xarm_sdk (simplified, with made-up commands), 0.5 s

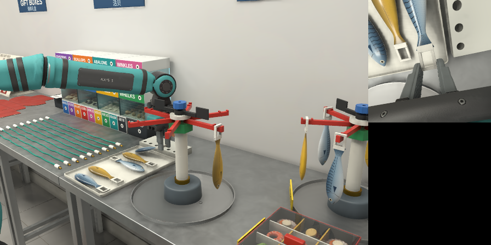R 677 -7 73, 0 0 -100, 93 36 0, 25. Base. Camera 239 -1063 528, 42 85 -31, 89 -45 -3
arm.set_servo_cartesian([676.9, -7.0, 73.3, 179.9, 0.0, 111.0])
arm.set_gripper_position(191)
base.move(0.0, 0.0, 0.0)

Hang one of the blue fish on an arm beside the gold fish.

arm.set_servo_cartesian([661.0, 35.6, 210.7, 180.0, -0.1, 111.1])
arm.set_gripper_position(176)
base.move(0.0, 0.1, 0.0)
